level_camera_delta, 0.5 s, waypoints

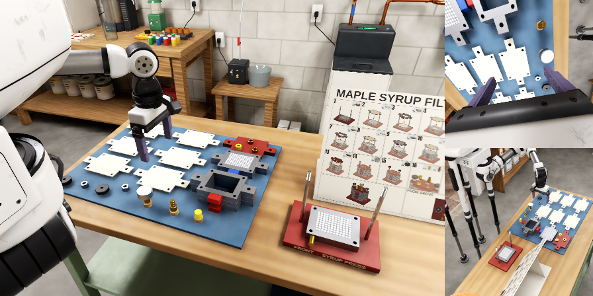R -183 418 625, -1 100 0, -38 0 -92, 100. Base. Camera 567, -2 57 82, 100 3 0

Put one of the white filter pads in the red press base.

R514587511501499500500 B500500500
